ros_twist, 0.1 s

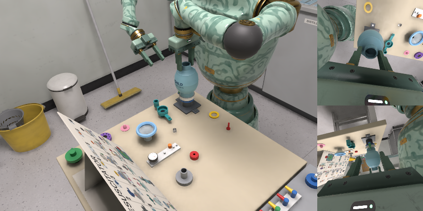R 337 -146 143, -5 82 -57, -100 -6 0, 54. L 331 44 199, 0 0 -100, 100 -1 0, 46. Base. Camera 881 707 712, -41 -66 -63, -80 59 -10

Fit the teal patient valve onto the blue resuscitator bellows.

right_twist: {linear: {x: 0.087, y: 0.171, z: -0.060}, angular: {x: -0.85, y: -0.24, z: 1.31}}
right_gripper: {position: 0.054}
left_twist: {linear: {x: 0.002, y: -0.005, z: 0.079}, angular: {x: 0.00, y: 0.00, z: 0.00}}
left_gripper: {position: 0.046}
cmd_vel: {linear: {x: 0.000, y: 0.000}, angular: {z: 0.00}}
